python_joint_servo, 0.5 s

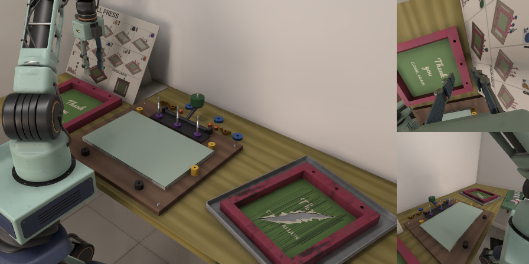R joints -40 47 -2 67 1 66 -53, 513 388 928, 0 -1 -100, 100 2 0, 50. Torso joints 325. Base. Camera -387 -781 1621, 66 49 -56, 62 -79 3
arm.servo_j([-0.698, 0.822, -0.032, 1.170, 0.019, 1.153, -0.921])
arm.gripper.move(0.050)
torso.move(0.325)
base.move(0.000, 0.000, 0.000)

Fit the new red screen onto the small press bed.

arm.servo_j([-0.702, 0.899, -0.023, 1.188, 0.016, 1.053, -0.909])
